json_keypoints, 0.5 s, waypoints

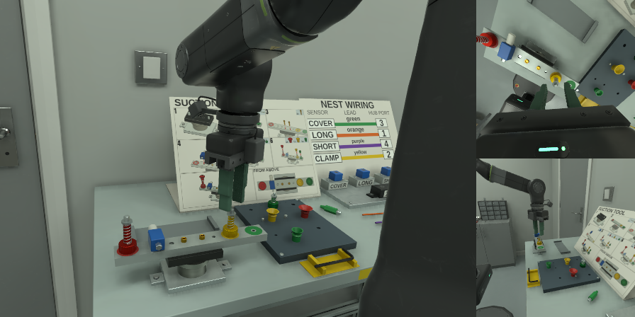R 483 -1 137, 0 0 -100, 61 -79 0, 33. Base. Camera 18 194 364, 88 -38 -29, -37 -92 7
{"arm": {"points": [482.9, -0.6, 257.0, 466.6, 20.5, 136.9, 499.3, -21.7, 137.0]}, "base": [0.0, 0.0, 0.000]}

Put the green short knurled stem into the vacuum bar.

{"arm": {"points": [496.7, -14.1, 272.0, 471.7, 4.6, 152.0, 521.4, -33.1, 152.0]}, "base": [0.0, -0.1, 0.000]}
